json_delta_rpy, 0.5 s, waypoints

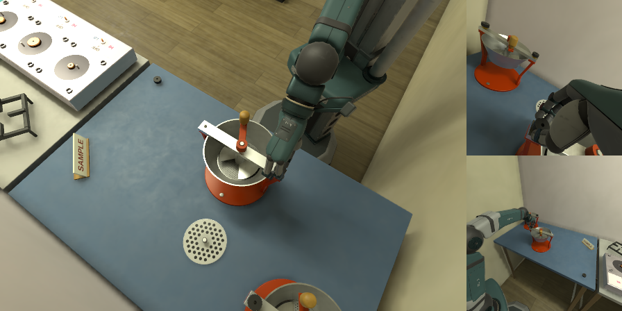R 566 320 192, 1 22 -97, 96 26 7, 17, tips 13 30 123, 23 60 124, 4 64 125. Camera 799 432 741, -26 -34 -90, -82 56 3

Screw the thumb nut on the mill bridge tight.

{"arm": {"position": {"x": 2.0, "y": -4.7, "z": 0.4}, "rotation": {"roll": 7.8, "pitch": -0.2, "yaw": -7.4}, "grip": 0.02, "thumb": {"thumb_x": 5.4, "thumb_y": 18.7, "thumb_z": -6.6}, "index": {"index_x": -1.5, "index_y": -8.8, "index_z": -3.6}, "middle": {"middle_x": 0.4, "middle_y": -8.2, "middle_z": -3.5}}}
